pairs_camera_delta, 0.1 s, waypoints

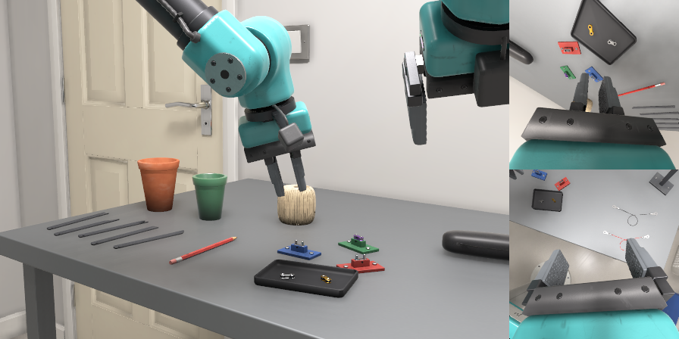R 191 -48 496, 22 61 76, 97 -10 -20, 94. L 49 17 836, 26 91 33, -97 24 8, 20. Camera 294, 0 -99 -16

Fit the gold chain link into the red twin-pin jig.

R: position x=+0 y=+0 z=+0 rotation rx=+0.0 ry=+0.0 rz=+0.0 | L: position x=+18 y=+16 z=-7 rotation rx=-2.0 ry=-4.3 rz=+1.1
